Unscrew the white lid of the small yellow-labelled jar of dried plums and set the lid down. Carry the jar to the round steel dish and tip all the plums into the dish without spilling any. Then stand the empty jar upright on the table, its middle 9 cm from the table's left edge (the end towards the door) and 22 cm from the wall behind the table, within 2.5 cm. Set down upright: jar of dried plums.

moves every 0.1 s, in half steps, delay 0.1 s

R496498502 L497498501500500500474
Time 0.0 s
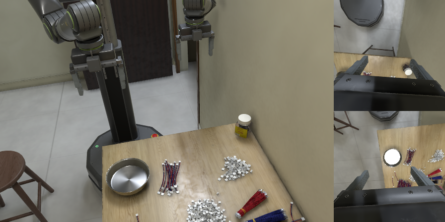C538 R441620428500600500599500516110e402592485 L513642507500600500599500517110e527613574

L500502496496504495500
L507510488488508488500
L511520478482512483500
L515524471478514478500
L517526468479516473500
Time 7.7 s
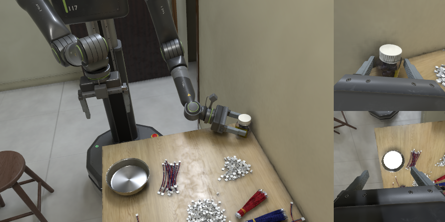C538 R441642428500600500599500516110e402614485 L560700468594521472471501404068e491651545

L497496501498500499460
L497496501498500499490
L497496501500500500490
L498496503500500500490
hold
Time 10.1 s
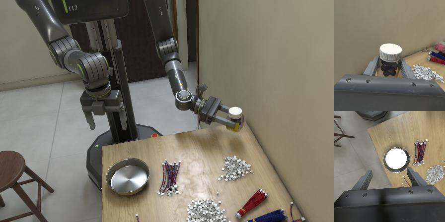C538 R439657424500600500599500485076e399615484 L544686461585517450449501414053e482655558

R492548486498532499500 L417496460501536503500
R492548486500532500500 L415498459501536503500
R491542488500532500500 L414500460502536504500
R492524493498538499500 L412500459502538501500
R497506501498546499500 L412498459500538500500
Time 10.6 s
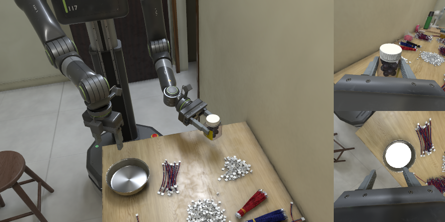C538 R437670419499600500589501454070e397614481 L521686450563521425423500436053e473655562

R498498503498550499500 L413500462502536501500
R498498503500550500500 L412500464502536501500
R498498503500548500500 L412500464500538500500
R496496502498550499500 L413500462498538499500
R496498502500550500500 L412500464497536501500
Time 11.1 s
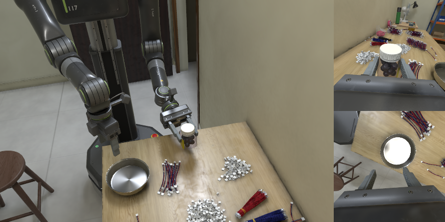C538 R437670419500600500558500419070e397614482 L497686440534521408406501466053e467655560

R498498503500550500500 L412498464499536502500
R498498503500550500500 L414498465500538500500
R498498503500548500500 L416500469500538500500
R496496502498548499500 L418500470499536502500
R496498502498550499500 L418500470499536502500
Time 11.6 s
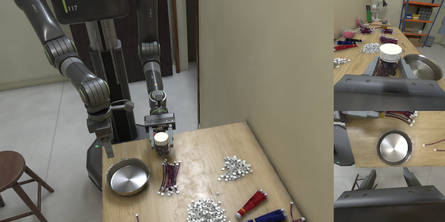C538 R437670419500600500514500401070e398614481 L474686431501520402400500499054e464655554

R497498505500550500500 L418498470498538499500
R498498503500550500500 L420498471500538500500
R498498503500550500500 L423498473500536500500
R498498503500550500500 L424498476500536500500
R498498503500548500500 L427498478502536501500
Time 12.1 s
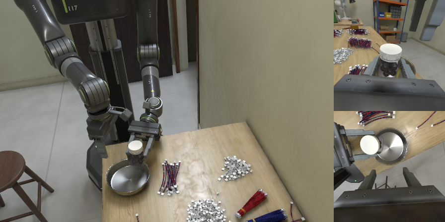C538 R437670419500600500466500406070e398614481 L452686423467519407406500533054e465652542

R498498503500548500500 L431498480503534499500
R496496502500550500500 L443500482503528499500
R496496502500546500500 L456498488501522498500
R498498503500528500500 L477498496501514498500
hold
